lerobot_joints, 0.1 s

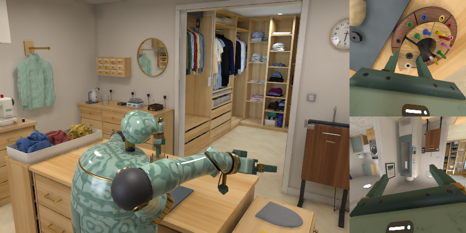R joints 53 141 -21 143 82 -22 57, 401 -354 1296, 96 6 -29, -12 97 -21, 110. L joints 79 73 -61 73 -142 123 98, 467 577 1001, 0 1 -100, 59 81 1, 46. Torso joints 312. Base. Camera -254 -970 1671, 46 85 -23, 88 -48 1
{"right_j1.pos": 52.9, "right_j2.pos": 140.6, "right_j3.pos": -20.9, "right_j4.pos": 143.4, "right_j5.pos": 81.6, "right_j6.pos": -21.6, "right_j7.pos": 57.5, "right_grip.pos": 100, "left_j1.pos": 79.4, "left_j2.pos": 73.2, "left_j3.pos": -60.8, "left_j4.pos": 72.7, "left_j5.pos": -142.0, "left_j6.pos": 123.2, "left_j7.pos": 98.4, "left_grip.pos": 42, "t1.pos": 312.1, "forward.pos": 0.0, "left.pos": 0.0, "turn_left.pos": 0.0}

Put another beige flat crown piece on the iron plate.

{"right_j1.pos": 52.9, "right_j2.pos": 140.6, "right_j3.pos": -20.9, "right_j4.pos": 143.4, "right_j5.pos": 81.6, "right_j6.pos": -21.6, "right_j7.pos": 57.5, "right_grip.pos": 100, "left_j1.pos": 75.1, "left_j2.pos": 73.2, "left_j3.pos": -59.4, "left_j4.pos": 72.8, "left_j5.pos": -139.4, "left_j6.pos": 118.3, "left_j7.pos": 101.3, "left_grip.pos": 32, "t1.pos": 312.0, "forward.pos": 0.0, "left.pos": 0.0, "turn_left.pos": 0.0}
